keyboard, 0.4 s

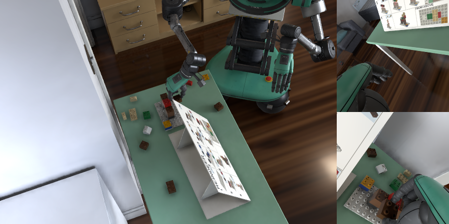R -79 1427 974, 1 100 1, -94 1 -35, 14, tips 15 27 124, 16 66 126, 6 45 63, -10 43 56, -22 42 51. L 356 1396 1026, 0 100 0, 27 0 96, 96, tips 15 12 123, 21 -106 124, 4 -106 125, -13 -107 122, -28 -104 102. Base. Camera 1546, -7 84 53, 100 8 0

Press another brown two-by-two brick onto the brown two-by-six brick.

R> a27 f20 s24 x14
